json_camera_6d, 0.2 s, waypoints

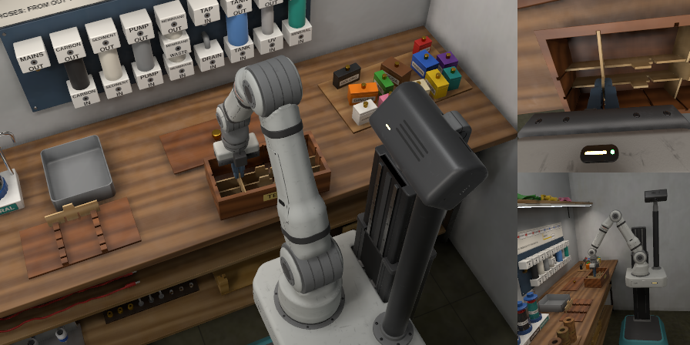R -54 1 1755, 3 63 78, 95 -25 16, 3. Base. Camera 1463, -3 -62 -78
{"arm": {"position": [-0.054, 0.001, 1.755], "rotation": [-0.301, -0.736, 0.606, 0.953, -0.254, 0.165], "gripper": 0.003}, "base": [0.000, 0.000, 0.000]}

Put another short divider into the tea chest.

{"arm": {"position": [-0.054, 0.008, 1.764], "rotation": [-0.301, -0.737, 0.605, 0.953, -0.254, 0.165], "gripper": 0.000}, "base": [0.000, 0.000, 0.000]}
